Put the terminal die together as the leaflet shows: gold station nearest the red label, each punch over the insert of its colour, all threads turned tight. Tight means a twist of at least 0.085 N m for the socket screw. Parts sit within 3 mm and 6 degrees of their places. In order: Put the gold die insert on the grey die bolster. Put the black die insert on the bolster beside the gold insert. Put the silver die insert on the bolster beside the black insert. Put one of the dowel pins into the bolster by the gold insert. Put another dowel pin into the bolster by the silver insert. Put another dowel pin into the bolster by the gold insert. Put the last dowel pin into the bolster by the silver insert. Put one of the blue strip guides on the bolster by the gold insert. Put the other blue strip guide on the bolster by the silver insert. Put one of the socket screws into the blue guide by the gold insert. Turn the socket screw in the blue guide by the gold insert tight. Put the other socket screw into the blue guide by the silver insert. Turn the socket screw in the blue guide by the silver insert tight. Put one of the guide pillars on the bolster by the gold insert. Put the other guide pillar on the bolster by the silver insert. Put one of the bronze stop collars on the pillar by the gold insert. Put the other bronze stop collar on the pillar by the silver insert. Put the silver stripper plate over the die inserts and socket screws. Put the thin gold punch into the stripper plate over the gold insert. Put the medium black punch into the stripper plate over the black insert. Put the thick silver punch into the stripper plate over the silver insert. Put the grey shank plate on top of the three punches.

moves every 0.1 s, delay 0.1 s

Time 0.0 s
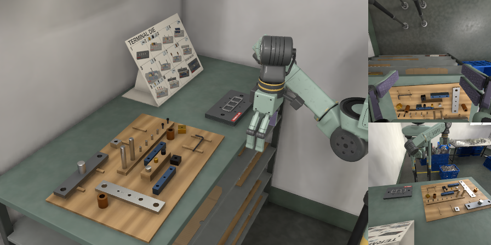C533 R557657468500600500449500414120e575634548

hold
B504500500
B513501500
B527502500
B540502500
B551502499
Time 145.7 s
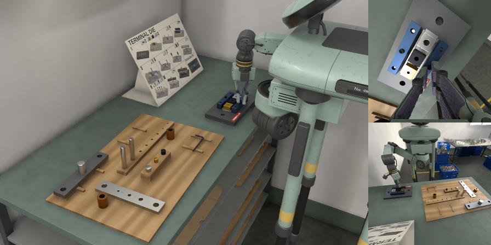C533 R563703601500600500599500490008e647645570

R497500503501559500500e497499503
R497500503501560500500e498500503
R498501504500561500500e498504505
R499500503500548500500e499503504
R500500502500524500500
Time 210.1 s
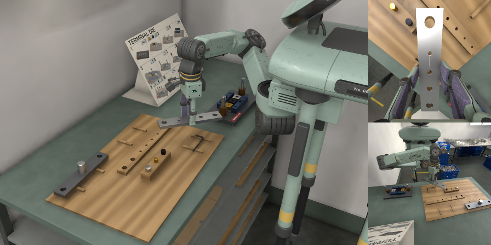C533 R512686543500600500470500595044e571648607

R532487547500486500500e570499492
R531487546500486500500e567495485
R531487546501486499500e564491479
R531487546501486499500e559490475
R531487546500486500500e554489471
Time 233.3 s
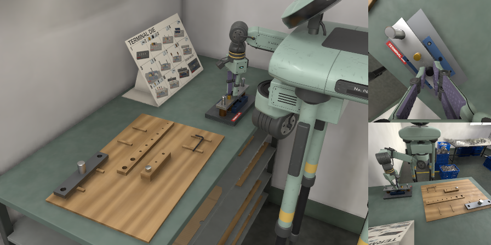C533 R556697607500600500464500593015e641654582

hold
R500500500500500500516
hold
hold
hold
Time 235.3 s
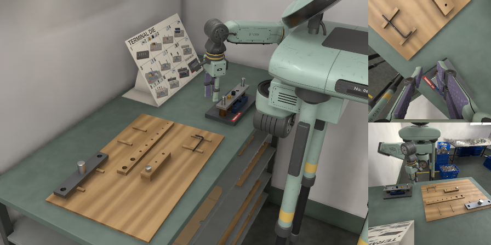C533 R530684571500600501465499594031e618639593

R467505454499501501500e443496518
R467505455e439496515
R467505455e432504514
R467505454e425510511
R467506454499501500500e428504501
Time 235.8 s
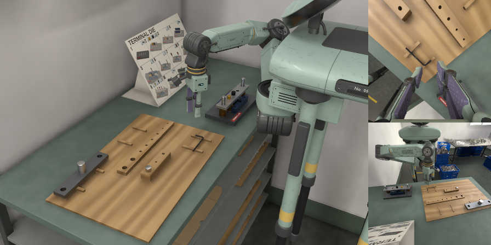C533 R513686547500600500466500594031e587637602

R467505455e430502494
R467505455e429507489
R467505454e431508484
R467505455500501501500e438502477
R467505455e440507474
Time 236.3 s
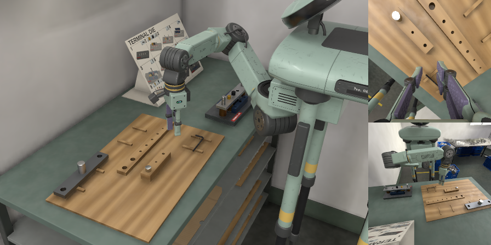C533 R496689523501600500467500594031e549640599

R468505455e446506471
R468506455e452502467
R470510460
R473517465499501501500
R483522478
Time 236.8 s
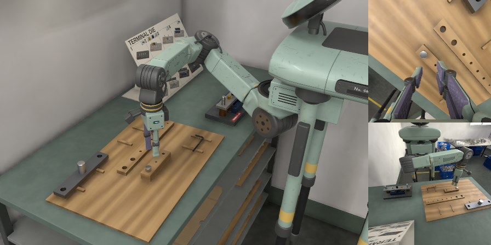C533 R479693501501600501468500595031e521641582

R492523491
R497515498
R499506500
hold
R500500501
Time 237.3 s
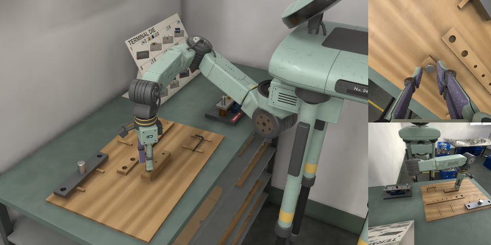C533 R476701496500600500469500595031e515643578

hold
hold
hold
R499500501
hold
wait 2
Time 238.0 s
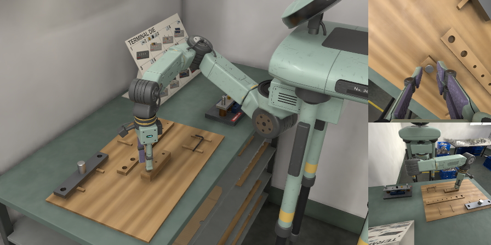C533 R476701497500600500469500595031e515643578

R501505500501500500500
R502510499
R501512499
R500511500
R500507500
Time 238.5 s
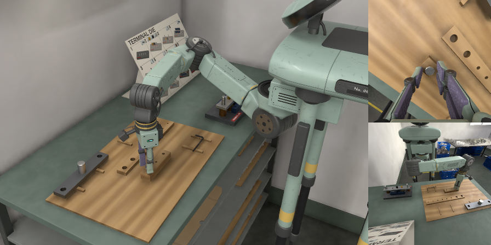C533 R476704496500600501469499595031e515644578

hold
hold
hold
R500500500500500500478
hold
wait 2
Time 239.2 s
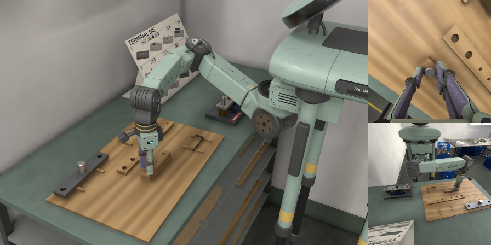C533 R476706496500600500469500595026e515645578

hold
hold
R500492500
R500478500
R504466506
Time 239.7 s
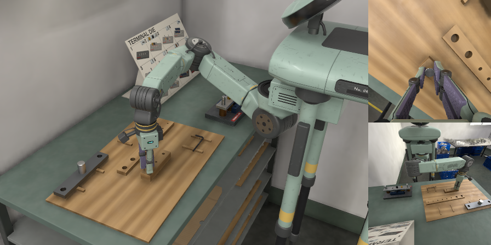C533 R476705496500600500469500595018e515645578

R512461516500501500500
R520467528500502500500
R527482538
R531491544500502499500
R532494547500503499500e544511535
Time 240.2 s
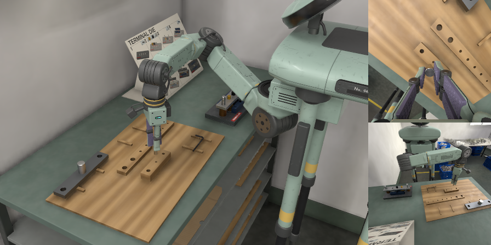C533 R484689507499600500470499596018e527639586

R532494546
R532495546501502499500
R532495545501502499500
R532495546501503499500
R532494545500503499500e562505515
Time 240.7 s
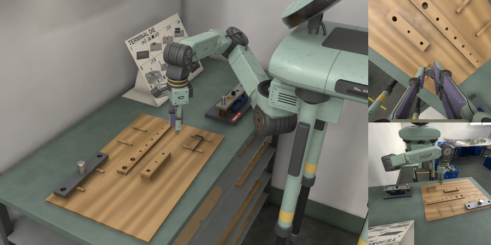C533 R501686531499600500474499597018e553645602

R532494546500502499500e571496508
R532494546500502499500e571497502
R532495545500502499500e567500497
R532495546500503499500e567501492
R532494545e565497485
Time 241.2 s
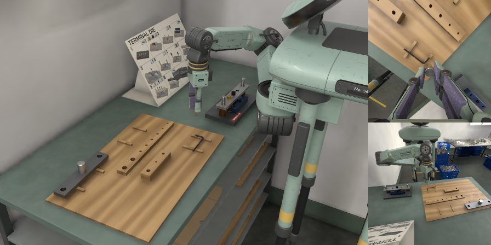C533 R518683555500600500479500598018e588647606

R531494545501502500500e561495479
R532493546501503500500e557495476
R532494545e549495474
R532494546500502499500e546491471
R532494546501503499500e538493472
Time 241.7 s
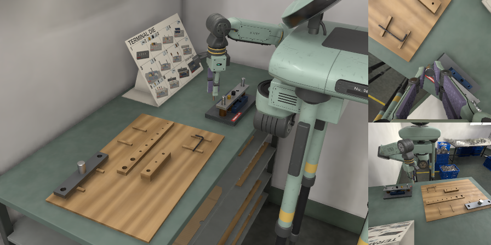C533 R535679578499600500483500599018e620646595

R531494545501503499500e530494475
R531494545501502500500e525495477
R532494546500502500500e520500483
R529500542501502500500e515502487
R525509537501502499500e512498487
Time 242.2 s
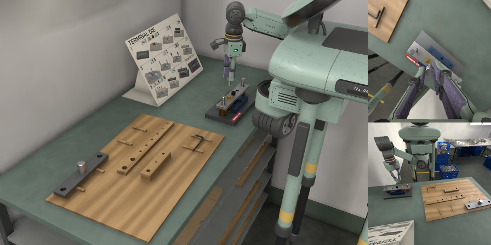C533 R552676602500600499487501599018e636644583

R519517528501502499500e510501491
R511523517e508509497
R505526509
R501525504
R500517501
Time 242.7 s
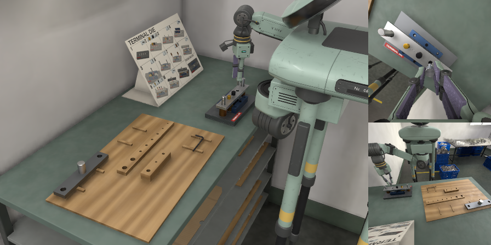C533 R561685615500600500490500599018e641647579

R500507500
hold
hold
R500503500
R500506499
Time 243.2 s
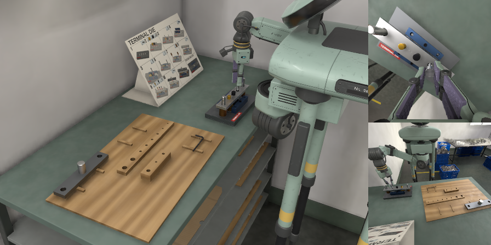C533 R561690615500600500490500599018e641649579

R500508499
R500509500
R500513500
R500515500
R500510500
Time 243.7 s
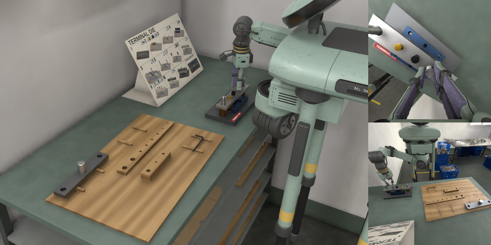C533 R561695615500600500490500599018e642651580

hold
hold
R500501500500500500517
hold
hold
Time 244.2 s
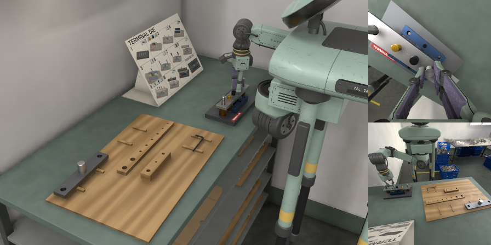C533 R561697615500600500490500599020e643653580

hold
hold
hold
R499497500
R499485499
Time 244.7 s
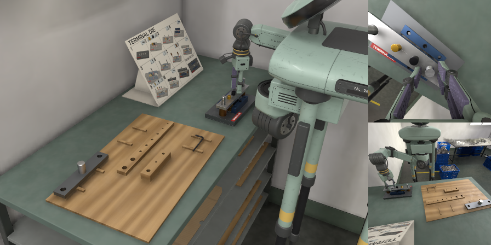C533 R561697615500600500490500599035e643653580

R496472496500501500500
R484470486500502500500
R471476475500503500500
R462487468500504500500
R459495464500505500500
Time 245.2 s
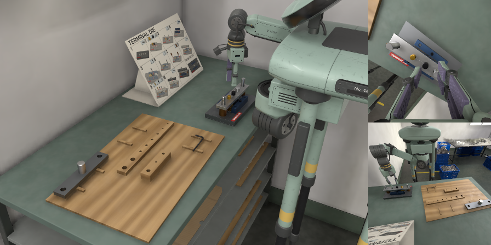C533 R553685608500600501493499600035e638645581

R458499463499505501500e470494521
R457499463499505501500e466498524
R457500464499505501500e461502527
R458500463500505500500e457497524
R458499463499505500500e452501525
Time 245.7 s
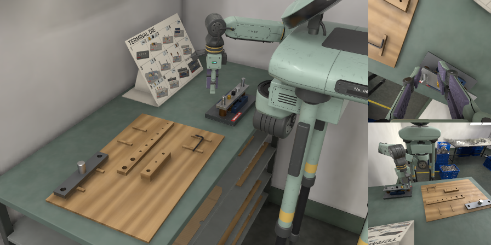C533 R530684589500600500502500600035e621640592

R458499464499505501500e451495518
R457499464499505501500e448495515
R458499463500505501500e445496512
R458499463500505501500e441501511
R458499464500505501500e440501506
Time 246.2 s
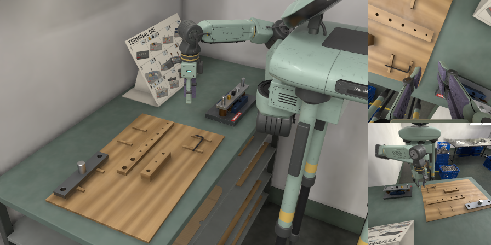C533 R508684569500600500511500599035e593637601

R457500463500505501500e438503502
R458500463500505500500e439503497
R457499463499505501500e442497490
R458499464499505501500e445500488
R459499464500505501500e444505485
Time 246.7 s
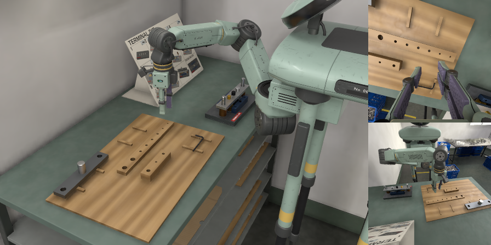C533 R485683550500600500521500598035e561637601

R458499463500505501500e446502480
R457499464500505501500
R457498463500505501500
R458499464500505501500e453508472
R457499464499505501500e453513470
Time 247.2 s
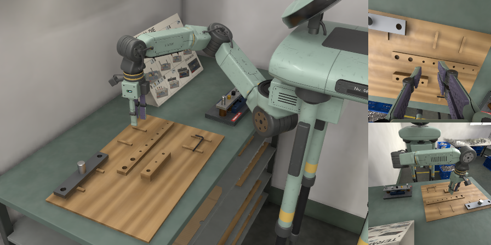C533 R463683531501600500530499596035e533636589

R457500464499505501500e458508466
R457499464500505501500
R458499464500504502500
R458500465500504502500
R458502466500505501500
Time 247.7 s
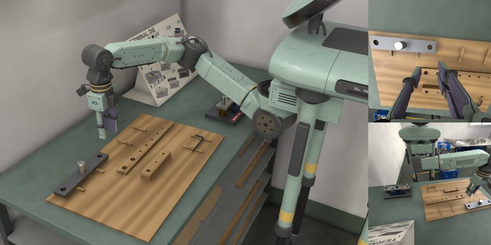C533 R441682511500600500538500593035e510640570

R459505467500505501500
R467516473500504501500
R476525481
R486529491500501501500
R493526498
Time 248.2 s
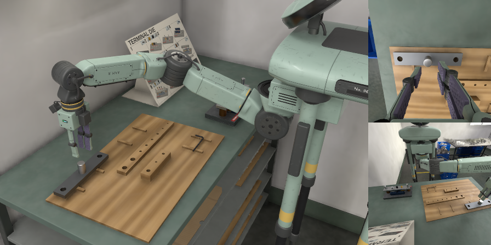C533 R424690496501600500544500590035e497645547

R498517501
hold
hold
hold
R501506500500501501500
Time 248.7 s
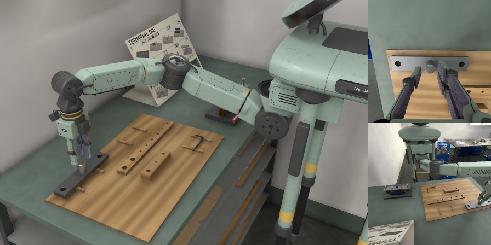C533 R423696496500600500544500590035e496648548

R502512499
R502517500
R501519500
R500518500
R500515500
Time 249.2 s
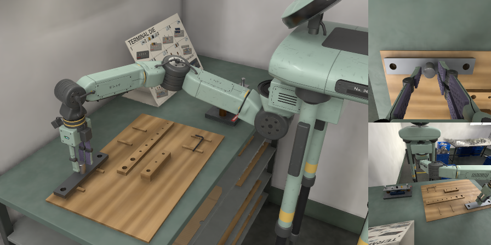C533 R423703496499600500545501589035e496650550

R500509500
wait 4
R500500500500500500476
hold
hold
hold
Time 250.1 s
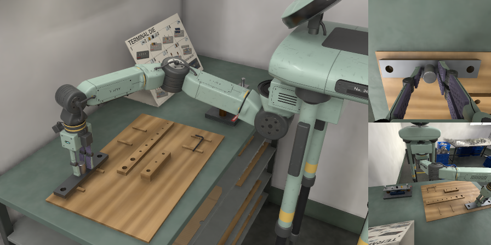C533 R423706496499600500545501589035e496652551

hold
hold
hold
hold
R500497501
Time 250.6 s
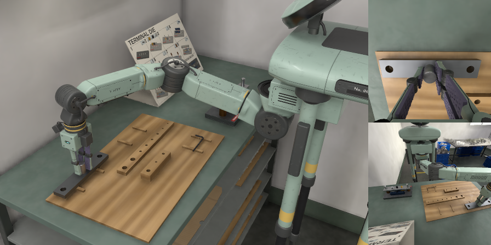C533 R423706496499600500545501589024e496652551

R502485503
R508472507
R521466516
R533468527500501500500
R540477535
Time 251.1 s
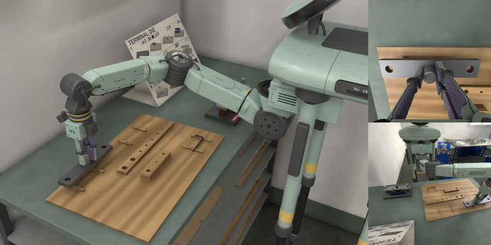C533 R429698501499600500545501589024e499648555

R543483537500501500500
R544488536
R543488536500501499500e536495541
R544489537e538497539
R543489536500501499500
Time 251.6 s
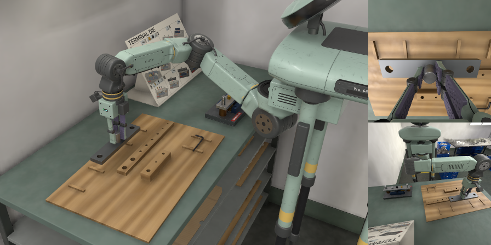C533 R451691520498600500547501589024e517642578

R543489536
R544488537
R543488536500501499500
R543488536
R543488536500501500500
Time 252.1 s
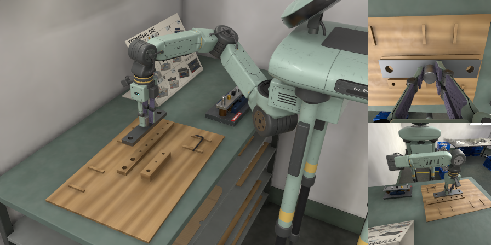C533 R474687539499600500548500588024e540641595

R543489536500501500500
R543489536
R543489536500501499500e551513515
R544488537e552515512
R544488537500501500500e559504504
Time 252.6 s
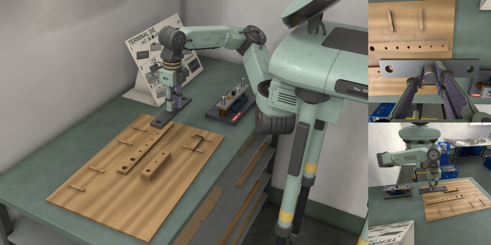C533 R497683557499600500549500587024e567644605

R543488537500502500500e563496497
R543488536e564493491
R544489537e562496487
R543489536500501499500e559494482
R543488537e556495479
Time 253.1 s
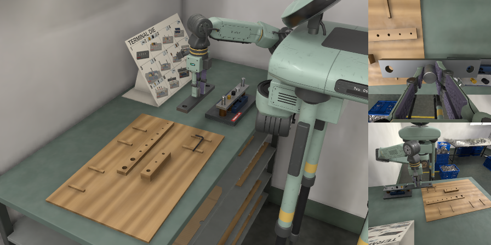C533 R519679576499600500550501586024e599645603

R544488537e553495475
R543488536500501500500e548498475
R542489536e543496473
R543489537e539496472
R542491535500501500500e534494471
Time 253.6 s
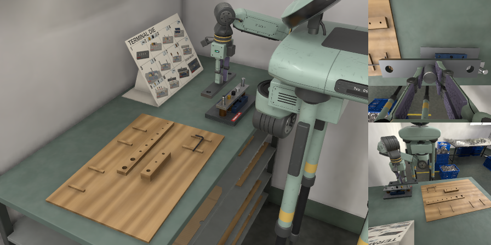C533 R542675595499600499551501586024e625644591

R534500528e526495475
R525511521501501499500e519502484
R514518512501501499500e511509494
R504517505e506510500
R500510501e503506501
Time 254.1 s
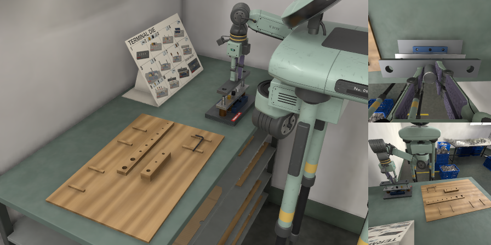C533 R556681607500600500553501585024e638645581

Re501501500
R500496499
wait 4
R500496499
hold
hold
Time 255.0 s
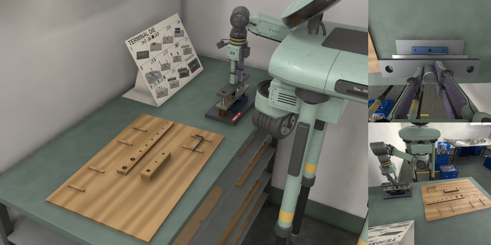C533 R556683607500600500553501585024e639647581

hold
R501496500
R501497500500500499500
R501499500
R500502500
R500504500
R501505499
R501508499
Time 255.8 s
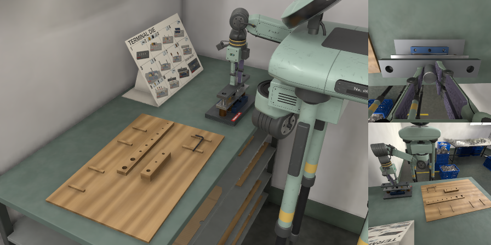C533 R556685607501600500553500585024e639647581

R500509500
R500505500
hold
hold
hold
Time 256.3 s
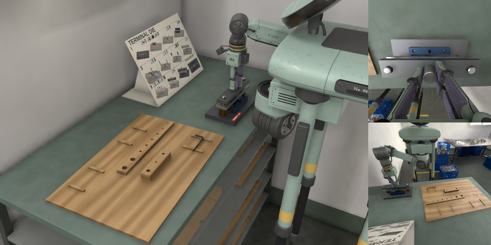C533 R556689607501600500553500585024e640650581

R500500500500500500540
R500500500500500500540
R500500499499500500540
R500501500499500500539
R500501500500500500500
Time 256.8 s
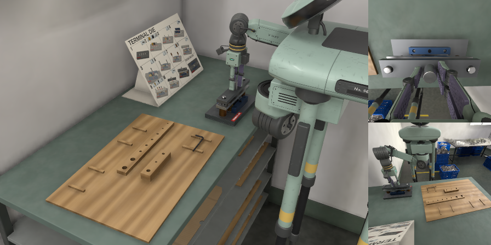C533 R556689607500600499553500585039e640650582

hold
hold
hold
R500497500
R500485500
